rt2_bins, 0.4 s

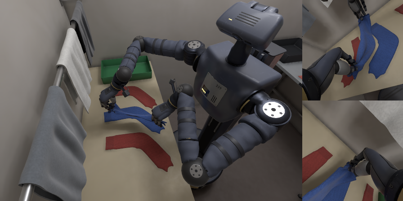R 561 -238 955, 0 1 -100, 99 -10 0, 0, tips 15 38 125, 21 52 126, 5 52 126, -12 47 122, -28 49 109. L 359 -55 953, 0 1 -100, -98 17 0, 0, tips 17 -38 126, 22 -53 126, 9 -52 127, -12 -47 122, -28 -49 109. Base. Camera 595 328 1636, -29 -58 -76, -90 44 0

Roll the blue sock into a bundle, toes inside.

0 112 79 127 128 128 128 255 128 128 128 128 128 128 128 128 128 128 128 128 128 128 128 109 79 127 128 128 123 255 128 128 128 128 128 128 128 128 128 128 128 128 128 128 128 128 128 128
